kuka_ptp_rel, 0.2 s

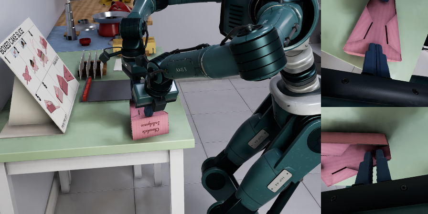R joints 88 4 -97 86 -92 82 61, 420 60 75, 0 0 -100, 35 -94 0, 8. L joints 92 72 -114 127 90 -35 -21, 379 169 77, 22 -58 -78, -93 -35 0, 0. Torso joints 324. Base. Camera 321 1264 555, 2 -92 -39, -100 -1 -4

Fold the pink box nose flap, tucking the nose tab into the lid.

R: PTP_REL {A1 1.79, A2 1.65, A3 1.57, A4 1.78, A5 1.54, A6 1.47, A7 -0.10}
R: GRIP(48.5)
L: PTP_REL {A1 2.61, A2 0.99, A3 1.82, A4 1.76, A5 1.00, A6 -4.24, A7 1.95}
L: GRIP(40.0)
